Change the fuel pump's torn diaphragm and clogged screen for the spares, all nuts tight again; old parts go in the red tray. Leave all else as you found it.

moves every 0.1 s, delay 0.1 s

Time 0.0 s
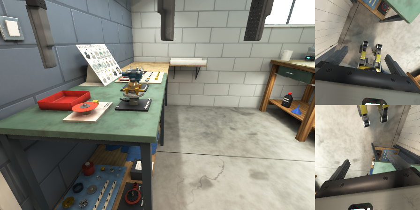C523 R522503300500600500403500476110e581477270 L451512300500600500597500525110e420478238 E486523

hold
R500498500 L500498500
R500494500e500494500 L500494500e500494500
R500489500e500488500 L500489500e500488500
R500484500e501483500 L500484500e499482500
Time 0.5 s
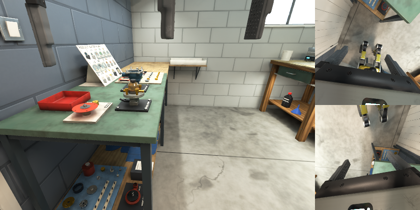C523 R522503300500600500403500475110e581478270 L451511300500600500597500525110e420479238 E486523

R500479500e500480500 L500479500e500480500
R500475500e498478500 L500475500e501479501
R500474500e498479500 L500474500e502479501
R500477500e499479500 L500477500e501479500
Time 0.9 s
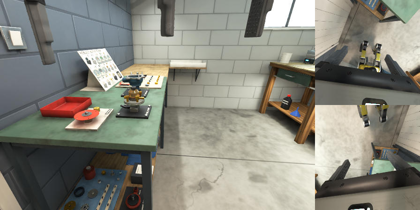C523 R522501300500600500403500476110e580478270 L451510300500600500597500525110e420479238 E486523

R500480500e500479500 L500479500e500479500
R500480500e500479500 L500480500e500479500
R500480500e501480500 L500481500e499480500
R500480500e500480500 L500480500e500480500
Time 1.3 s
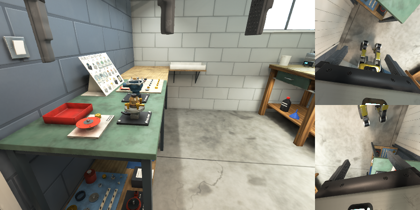C523 R522501300500600500403500475110e580478270 L451510300500600500597500525110e420479239 E486523

R500481500e500480500 L500481500e500480500
R500480500e500480500 L500480500e500480500
R500479500e500480500 L500479500e500480500
R500481500e501480500 L500481500e500480500
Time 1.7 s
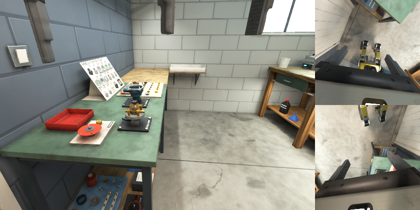C523 R522501300500600500403500476110e580478270 L451510300500600500597500525110e420479239 E486523

R500482500e501480500 L500482500e500480500
R500480500e500480500 L500480500e500480500
R500480500e500480500 L500480500e500480500
R500480500e500480500 L500480500e500480500
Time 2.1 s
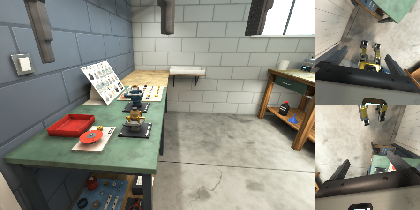C523 R522501300500600500403500476110e580478270 L451510300500600500597500525110e420479238 E486523

R500481500e501480500 L500481500e500480500
R500481500e501480500 L500481500e500480500
R500483500e502480500 L500483500e499480500
R500488500e503483500 L500488500e498483499
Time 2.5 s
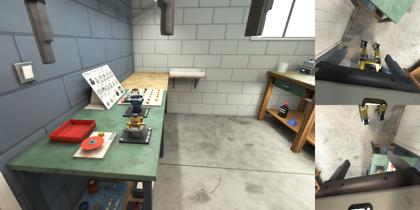C523 R522502300500600500403500475110e580478270 L451510300500600500597500525110e420479238 E486523

R500494500e502491500 L500494500e498491500
Le500498500
L500500500
hold
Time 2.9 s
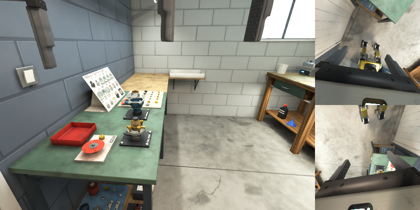C523 R522503300500600500403500476110e581477270 L451512300500600500597500525110e420478238 E486523

hold
B501500501
B508500508
B520500521
B534501536
